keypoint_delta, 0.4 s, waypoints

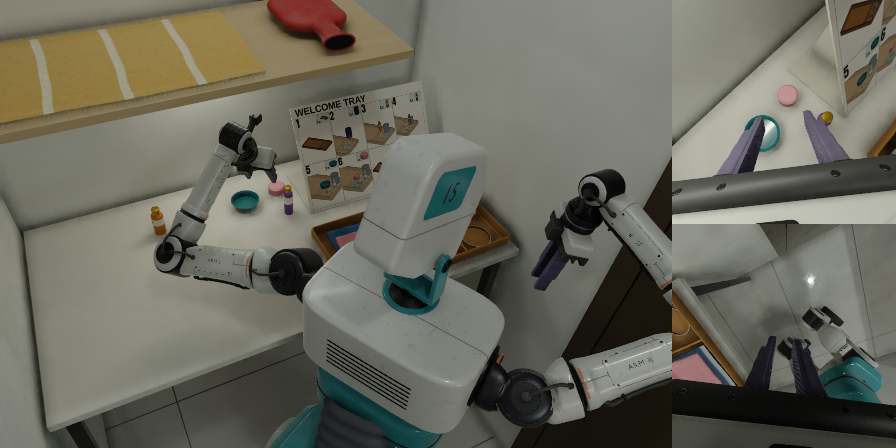R 466 888 783, -15 99 2, -11 0 -99, 25. L -174 959 1197, 13 84 52, 97 -1 -22, 61. Base. Camera 1085, 2 69 73, 100 -3 0

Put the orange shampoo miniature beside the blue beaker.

R500500500500499500500499500 L400506510486499515483498496 B500500501
